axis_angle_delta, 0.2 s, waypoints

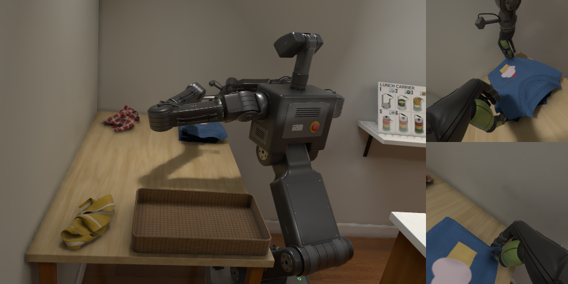R 625 64 74, -8 30 -95, 99 -9 -11, 1, tips 11 40 124, 20 54 127, 4 59 126, -12 49 120, -27 50 109. L 433 245 118, 13 -4 -99, -94 31 -14, 28, tips 15 -25 124, 21 -68 125, 4 -69 125, -13 -68 122, -28 -71 109. Base. Camera -1130 977 722, 81 -45 -38, -43 -89 13

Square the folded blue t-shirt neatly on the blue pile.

right position: 0.0 0.0 0.0; gripper: 0.0; thumb: 0.8 2.9 -1.5; index: -0.1 -2.1 -0.9; middle: 0.0 -0.9 -0.5; ring: 0.0 -0.1 0.0; little: 0.0 0.0 0.0
left position: 0.0 -0.5 -1.0; rotation: -0.13 -0.72 0.68 1.5; gripper: 2.8; thumb: 0.0 0.0 0.0; index: 0.0 0.0 0.0; middle: 0.0 0.1 0.0; little: 0.0 0.0 0.0
base: 0.0 0.0 0.0
